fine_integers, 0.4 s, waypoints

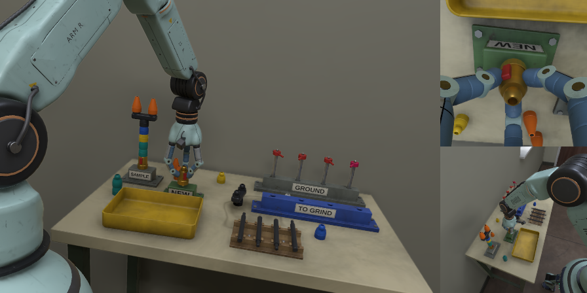R 472 -186 86, 3 -1 -100, 43 90 0, 22, tips 0 -19 146, 15 9 146, -17 9 146. Base. Camera -429 -356 469, 95 8 -31, 11 -99 10
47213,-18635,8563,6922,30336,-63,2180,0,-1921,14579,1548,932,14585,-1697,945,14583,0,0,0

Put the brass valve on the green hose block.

47185,-18628,9352,2307,31057,6,754,0,-527,13905,-249,-109,13511,287,-105,13501,-18,-31,1
